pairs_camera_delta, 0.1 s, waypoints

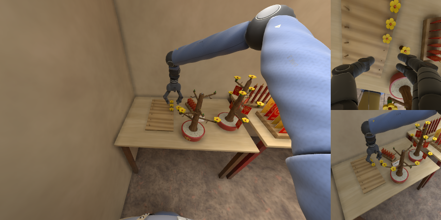R 63 -71 926, 0 76 65, 99 -8 9, 59, tips 0 -42 176, 15 40 178, -15 40 178. Base. Head 3 41. Camera 719, 0 -75 -66

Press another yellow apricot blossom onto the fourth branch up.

position x=-5 y=+30 z=+92 rotation rx=+1.0 ry=-1.5 rz=-1.2 grip=+1 thumb thumb_x=+0 thumb_y=+0 thumb_z=+0 index index_x=+0 index_y=+0 index_z=+0 middle middle_x=+0 middle_y=+0 middle_z=+0 | base forward=+0 left=+0 turn_left=+0.0 | head pan=-0.2 tilt=+0.0
